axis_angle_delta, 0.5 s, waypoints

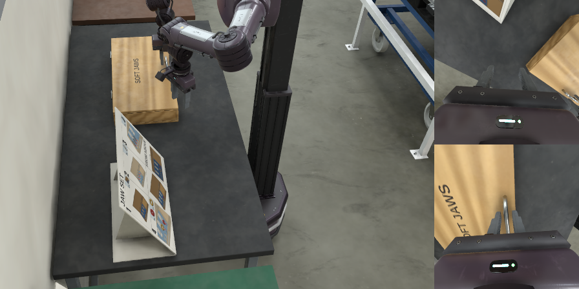R 325 -145 100, 1 0 -100, -100 0 -1, 24. L 310 252 212, 0 0 -100, 50 -87 0, 56. Base. Camera 461 1638 1348, -15 -70 -70, -99 16 5

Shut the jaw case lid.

right position: 0.2 -0.7 5.2; rotation: -0.06 1.00 0.02 0.6; gripper: 5.0
left position: 0.0 0.0 0.0; rotation: 0.97 0.25 -0.01 0.1
base: 0.0 0.0 0.0
